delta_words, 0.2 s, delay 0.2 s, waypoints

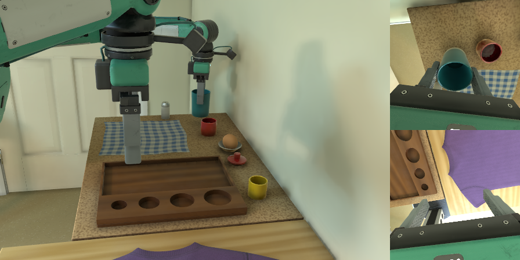R -87 224 497, 0 100 0, 17 0 -98, 110. L 30 367 1144, -1 100 -1, -8 -1 -100, 61. Base. Camera 462, 1 39 92, 100 -3 0

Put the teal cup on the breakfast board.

R up 1 tipaway 0 L right 2 up 41 near 18 tipaway 0 close 11 B500500500
